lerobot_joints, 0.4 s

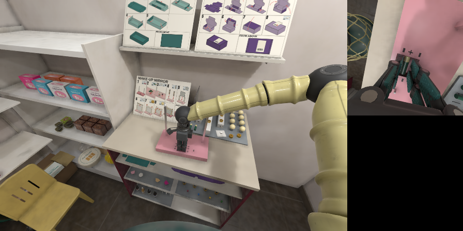R joints 108 28 58 114 96 63 1, 632 -18 48, 0 0 -100, 98 -19 0, 21. Torso joints 677. Base. Camera 136 4 677, 78 4 -63, 5 -100 0
{"j1.pos": 108.3, "j2.pos": 27.6, "j3.pos": 58.2, "j4.pos": 114.4, "j5.pos": 96.4, "j6.pos": 62.7, "j7.pos": 1.4, "grip.pos": 18, "t1.pos": 676.8, "forward.pos": 0.0, "left.pos": 0.0, "turn_left.pos": 0.0}

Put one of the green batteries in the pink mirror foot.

{"j1.pos": 109.0, "j2.pos": 28.0, "j3.pos": 58.6, "j4.pos": 114.7, "j5.pos": 97.1, "j6.pos": 63.1, "j7.pos": 0.6, "grip.pos": 18, "t1.pos": 676.9, "forward.pos": 0.2, "left.pos": 0.0, "turn_left.pos": 0.0}
